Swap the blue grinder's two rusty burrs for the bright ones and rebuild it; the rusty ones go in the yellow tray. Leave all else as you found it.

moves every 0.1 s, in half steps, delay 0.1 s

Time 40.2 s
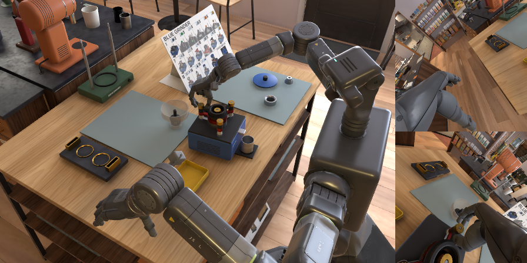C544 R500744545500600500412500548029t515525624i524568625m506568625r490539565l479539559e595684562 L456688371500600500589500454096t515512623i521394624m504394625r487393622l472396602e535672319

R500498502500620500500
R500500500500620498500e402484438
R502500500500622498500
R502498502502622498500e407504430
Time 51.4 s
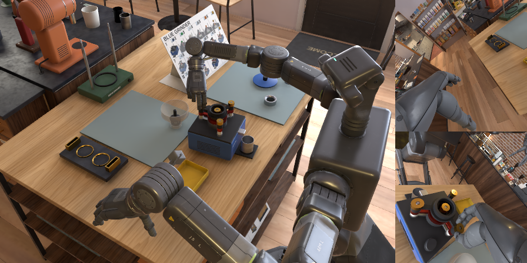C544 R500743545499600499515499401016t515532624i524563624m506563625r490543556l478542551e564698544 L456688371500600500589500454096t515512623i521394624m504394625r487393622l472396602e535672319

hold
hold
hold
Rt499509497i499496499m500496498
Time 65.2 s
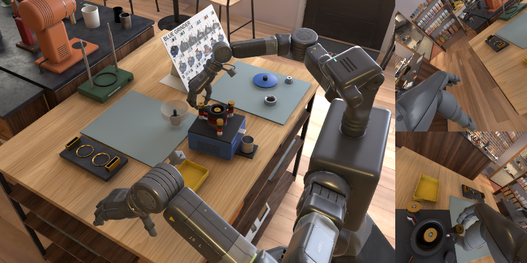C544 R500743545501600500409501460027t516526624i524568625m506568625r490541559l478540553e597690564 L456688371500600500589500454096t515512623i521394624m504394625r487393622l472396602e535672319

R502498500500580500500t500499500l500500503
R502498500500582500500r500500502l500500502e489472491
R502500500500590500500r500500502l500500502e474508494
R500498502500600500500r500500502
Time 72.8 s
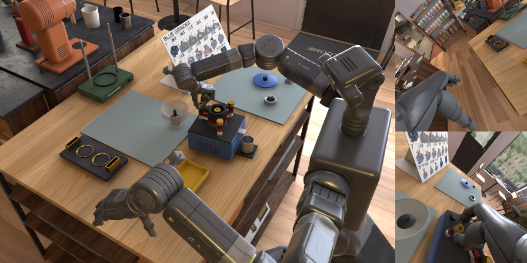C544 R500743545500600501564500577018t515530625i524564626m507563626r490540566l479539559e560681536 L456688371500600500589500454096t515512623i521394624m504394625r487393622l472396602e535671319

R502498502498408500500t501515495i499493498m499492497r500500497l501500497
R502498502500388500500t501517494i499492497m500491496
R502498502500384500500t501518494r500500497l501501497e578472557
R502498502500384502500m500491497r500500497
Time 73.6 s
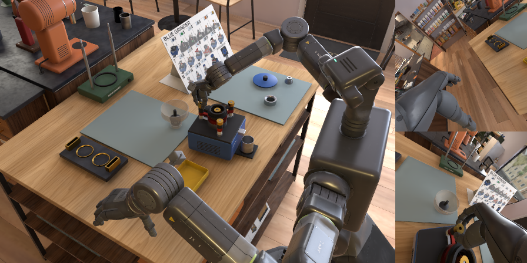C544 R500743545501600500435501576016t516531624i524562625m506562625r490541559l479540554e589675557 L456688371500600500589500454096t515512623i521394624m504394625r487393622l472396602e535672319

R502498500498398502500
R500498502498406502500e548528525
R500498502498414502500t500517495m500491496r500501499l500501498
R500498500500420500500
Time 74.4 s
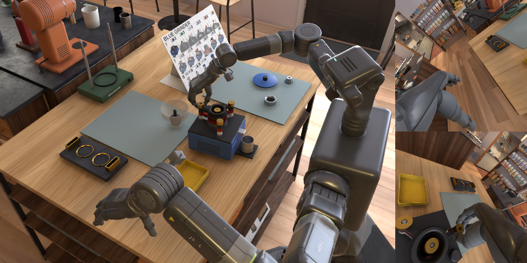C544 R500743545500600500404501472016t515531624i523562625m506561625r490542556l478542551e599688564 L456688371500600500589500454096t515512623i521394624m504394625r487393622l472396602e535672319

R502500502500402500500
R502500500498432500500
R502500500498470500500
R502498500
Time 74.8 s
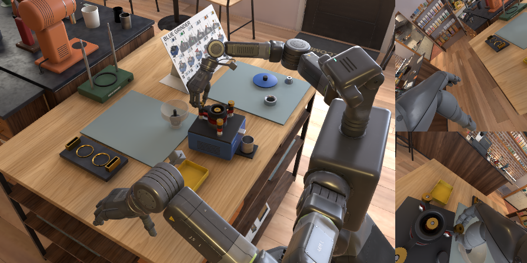C544 R500743545500600500435499424016t515531624i523562625m506561625r490543556l478542550e590700562 L456688371500600500589500454096t515512623i521394624m504394625r487393622l472396602e535672319

hold
Rt499512497i499496499m500494498
Rt500506499i500498500m500497499
R502498500502502500500t501500500i500499500m500499500
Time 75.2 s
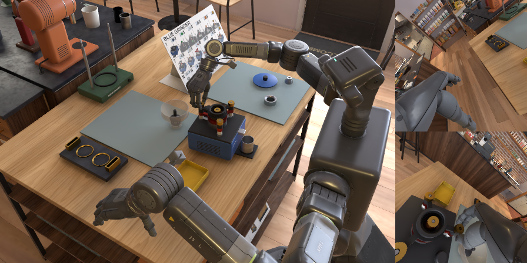C544 R500743545500600499437499422016t515531624i524562625m506562625r490543556l478542550e589701561 L456688371500600500589500454096t515512623i521394624m504394625r487393622l472396602e535672319

Rt500499500i500501500m500501500
R502498502500504500500i500502500m500502500
R502500502500524500500t500499500i500503500m500502500
R502500502500560500500t500498500i500503500m500503500
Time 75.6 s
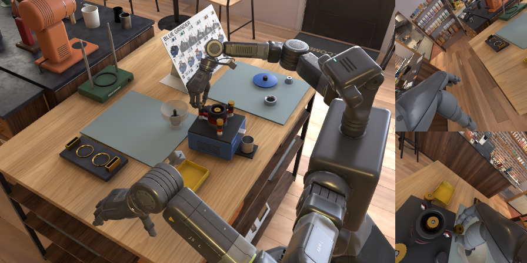C544 R500743545500600500436500423020t515528625i524563625m506563626r490543556l478542550e589700561 L456688371500600500589500454096t515512623i521394624m504394625r487393622l472396602e535672319

R502498502500588500500t500495500i500505500m500506500r500500503l500499503
R504496500500594500500r500499504
R504496500500590502500t500498500r500498507l501498506
R502496500500564502500i500501500l501499503e516472503
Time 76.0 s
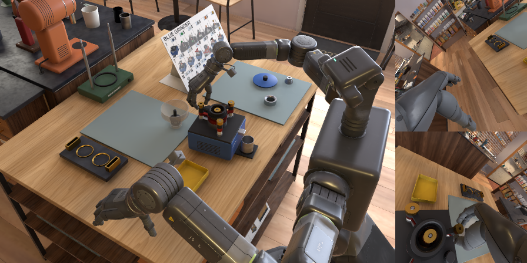C544 R500743545501600500407501462029t515524625i524568625m506569626r490542558l478541553e598698564 L456688371500600500589500454096t515512623i521394624m504394625r487393622l472396602e535672319

R500498500498532502500r500500503
Rr500500502l500500502
Rr500500502
hold
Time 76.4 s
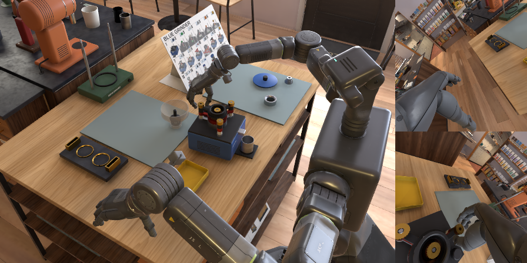C544 R500743545500600500400500491031t515524625i524569625m506570626r490541564l479540556e600694565 L456688371500600500589500454096t515512623i521394624m504394625r487393622l472396602e535672319

Rr500500502l500500502
hold
R502498502
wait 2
R504498502t500505500i500496500m500495500
Rt500511500i500490500m500490500
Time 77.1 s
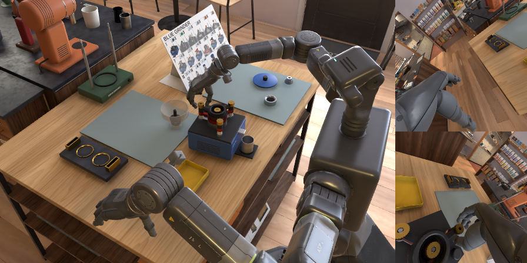C544 R500743545500600500400500490030t515524625i524569625m506570626r490541566l478540559e600694565 L456688371500600500589500454096t515512623i521394624m504394625r487393622l472396602e535672319

Rt501505499i500498500m500498499r500500499
Rt501511497i499495499m500495498r500500498l501500499
Rt502517494i498492497m500493496r500500497l501500497
R502498502500496500500t502519494i498489497m500490497r500500497
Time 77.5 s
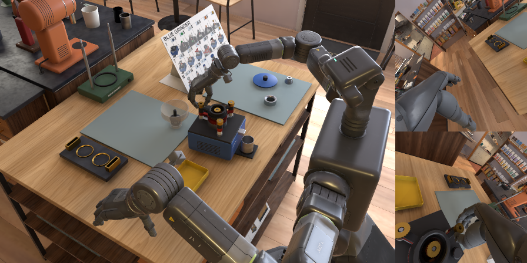C544 R500743545500600500400500490017t515531624i524564626m506564625r490541565l479540559e601694565 L456688371500600500589500454096t515512623i521394624m504394625r487393622l472396602e535672319

R500498502500484500500r500500497l501500497
R500498502500472500500r500500497
R502498500500462500500t501518494r500500497l500500498
R502498500500460500500r500500497l500500498
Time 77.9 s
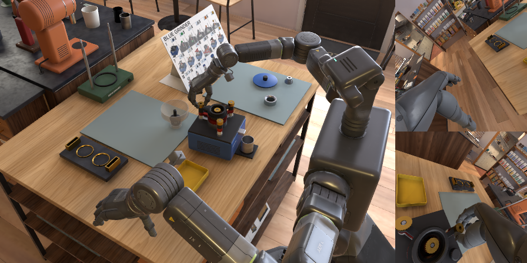C544 R500743545500600500403500474016t515532624i524564625m506563625r491540561l479540555e600696565 L456688371500600500589500454096t515512623i521394624m504394625r487393622l472396602e535672319

R500496502500458500500
R502494502500462500500r499501497l500501498
R502490500500472500500
R502488500500486500500
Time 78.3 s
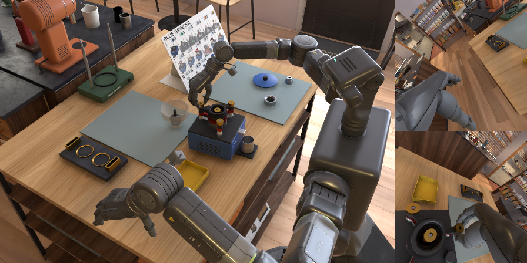C544 R500742545500600500412500453016t515532624i524563625m506563625r490541558l479540553e597698564 L456688371500600500589500454096t515512623i521394624m504394625r487393622l472396602e535672319

Rr500501499l500501499
hold
hold
R502488502r500501499
R502478504500502500500
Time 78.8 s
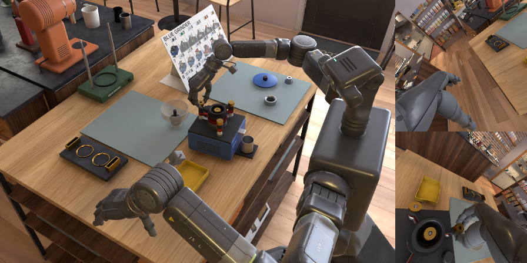C544 R500741545500600500414500449016t515532624i524563625m506563625r490542557l478542552e596698564 L456688371500600500589500454096t515512623i521394624m504394625r487393622l472396602e535672319

R501472512500520500500e508480501
R502478526500538500500e522478505
R501508552500554500500e526484506
R503544574500562500500
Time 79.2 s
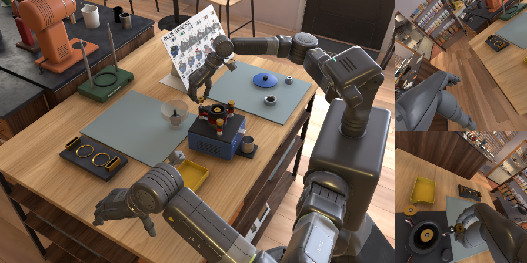C544 R500737548500600500407500464016t515532624i524563625m506563625r490543556l478542551e599694565 L456688371500600500589500454096t515512623i521394624m504394625r487393622l472396602e535672319

R502568588500566500500
R500574590500566502500
R500576588500566502500
R502580584502568500500
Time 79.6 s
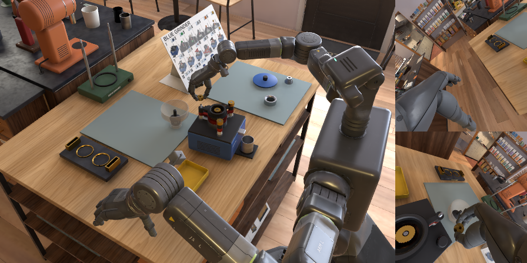C544 R500750565500600499400500508016t515532624i524563625m506563625r490543556l478542551e602698566 L456688371500600500589500454096t515512623i521394624m504394625r487393622l472396602e535672319

R501584578502568500500
R499588576502568500500e469524492
R499590572502568500500e459528487
R500590566502566500500e455532483
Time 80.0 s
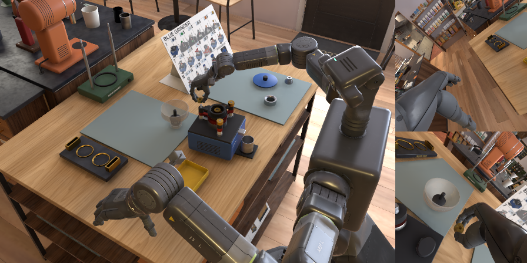C544 R499767581500600499414501552016t515532624i524563625m506563625r490543556l478542551e596702564 L456688371500600500589500454096t515512623i521394624m504394625r487393622l472396602e535672319

R501584548502560502500
R502576528502548500500
R501554512502528500500
R502534504500512500500
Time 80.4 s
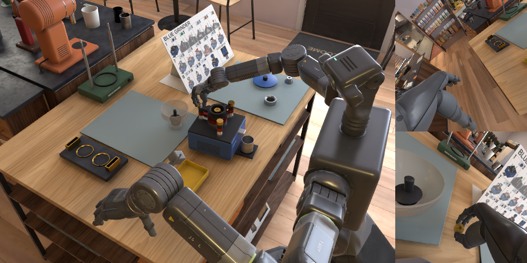C544 R499783589500600500439500579016t515532624i524563625m506563625r490543556l478542551e589709561 L456688371500600500589500454096t515512623i521394624m504394625r487393622l472396602e535672319

R502518502t500517494
R504512500
R502506500502500500500
hold
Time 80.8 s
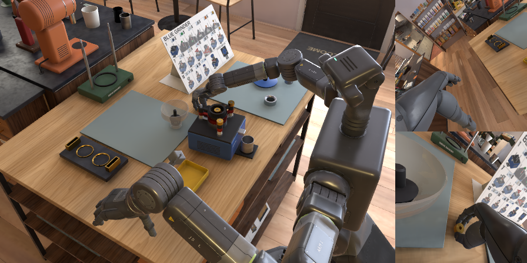C544 R499786589500600500441500581016t514532624i524563625m506563625r490543556l478542551e588711560 L456688371500600500589500454096t515512623i521394624m504394625r487393622l472396602e535672319

hold
hold
R502504500498498500500t501509497i499495498m500496498
Rt501500500i500500501m500499500
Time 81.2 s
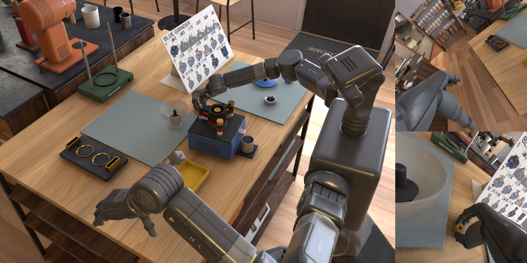C544 R499786589500600501441499581016t514532624i524563625m506563625r490543556l478542551e588711560 L456688371500600500589500454096t515512623i521394624m504394625r487393622l472396602e535672319

Rt500499500i500501500m500501500
R502500500500500498500t500499500i500502500m500502500
R502486500t500499500i500503500m500503500
R502466500500504500500t500498500i500504500m500503500
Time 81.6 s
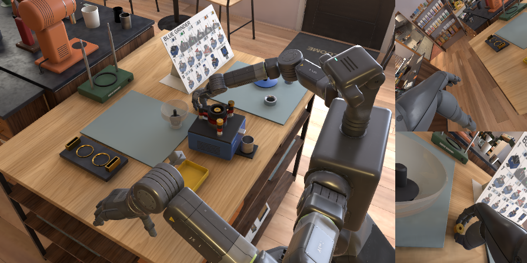C544 R499786589500600500441500581021t514529624i524565626m506565625r490543556l478542551e588711560 L456688371500600500589500454096t515512623i521394624m504394625r487393622l472396602e535672319

R506442496500520500500t500493500i500507500m500506500r500500503l500499501
R513428485500538500500t501494500i500505500r500499504l501497503e496460502
R524416468500552500500r500497504l501498505
R533414456500560500500r500498505l500499503
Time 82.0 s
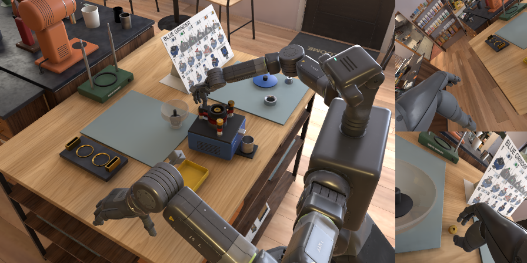C544 R501773586500600500460500591033t514523624i524571626m506571625r490541560l479539554e589704561 L456688371500600500589500454096t515512623i521394624m504394625r487393622l472396602e535672319

R541412447500564500500r500499505l500500502
R544414443500564498500r500501503l500500502
R546420439498564498500r500500502l501499502e483460491
R550424437498564498500r500500502l501500502e481460489
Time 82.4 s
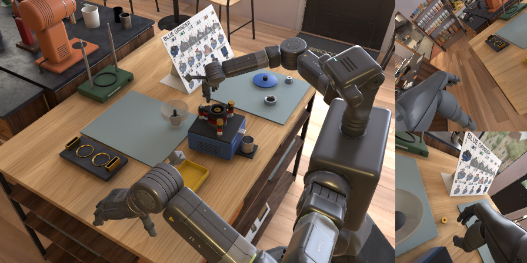C544 R509757575499600500502500600033t515523624i524571626m506571625r490540565l479539557e587697561 L456688371500600500589500454096t515512623i521394624m504394625r487393622l472396602e535672319

R552430432500564498500e479464487
R553432430500564498500l500500501e479456485
R553438426498564498500l500500501e481440479
R555440426498564498500e484428477
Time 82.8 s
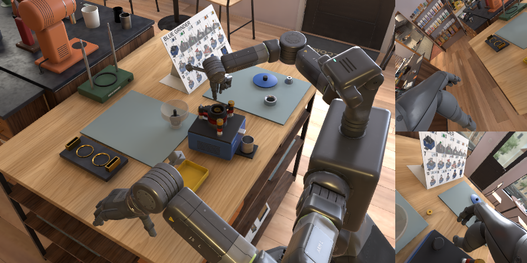C544 R518745564499600501539500592033t515523624i524571626m506571625r490540566l479539559e585691559 L456688371500600500589500454096t515512623i521394624m504394625r487393622l472396602e535672319

R553452430498558498500e491434479
R550466439498552498500e493446480
R539478451498540498500e495460484
R530488464498528498500e497472488
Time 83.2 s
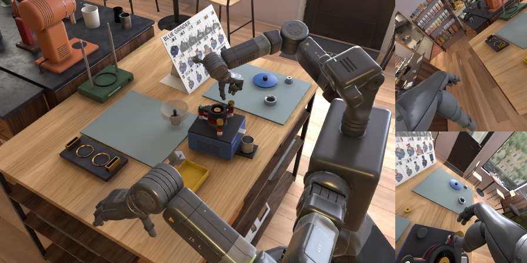C544 R528736550499600501572500570033t515523624i524571626m506571625r490540566l479539559e583677554 L456688371500600500589500454096t515512623i521394624m504394625r487393622l472396602e535672319

R519496481498516498500
hold
R502498500
hold
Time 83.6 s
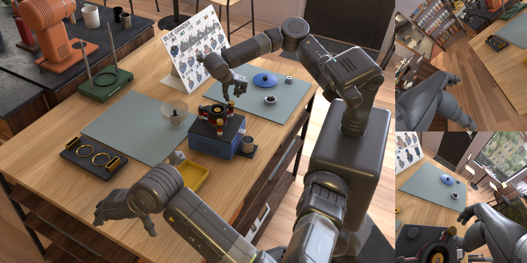C544 R530736547500600500577500564033t515523624i524571626m506571625r490540566l479539559e583675554 L456688371500600500589500454096t515512623i521394624m504394625r487393622l472396602e535672319

hold
hold
R502512504e498492496
R500524506e493490492
R500532504e493486490
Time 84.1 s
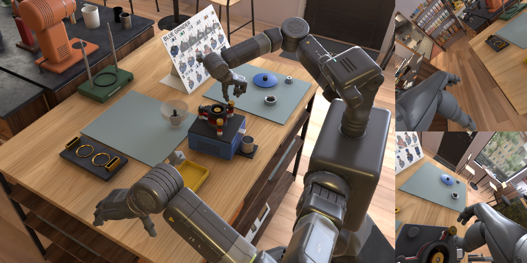C544 R530736547500600500577500564033t515523624i524571626m506571625r490540566l479539559e583675553 L456688371500600500589500454096t515512623i521394624m504394625r487393622l472396602e535672319

R500532502e491490491
R502526502e491494493
R504518502
R504508502
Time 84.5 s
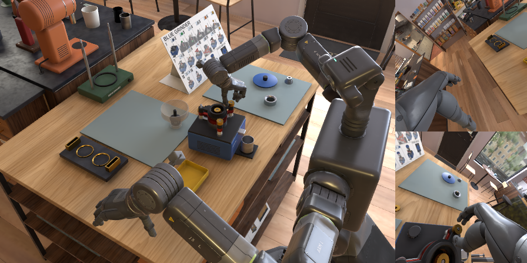C544 R530743547500600500577500564033t515523624i524571626m506571625r490540566l479539559e581673552 L456688371500600500589500454096t515512623i521394624m504394625r487393622l472396602e535672319

R502502502
hold
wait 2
Rt501502501i500497500m500497500
R502500502500498500500t500507500i500491500m500491500
